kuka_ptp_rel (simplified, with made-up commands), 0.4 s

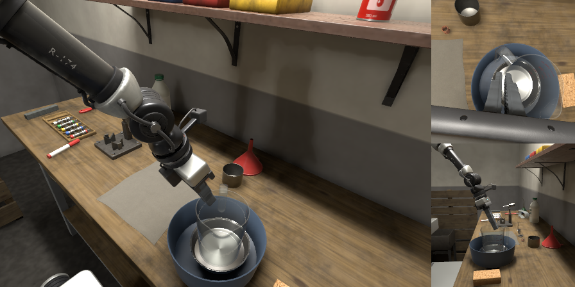R joints 3 14 -14 124 8 17 -14, 498 -142 154, 41 -14 -90, -18 -98 7, 6. Torso joints 260. Camera 185 -403 573, 66 52 -54, 64 -77 5

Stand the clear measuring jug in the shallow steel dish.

PTP_REL {A1 0.69, A2 0.33, A3 0.60, A4 0.02, A5 0.68, A6 -0.35, A7 -0.68}
GRIP(33.7)
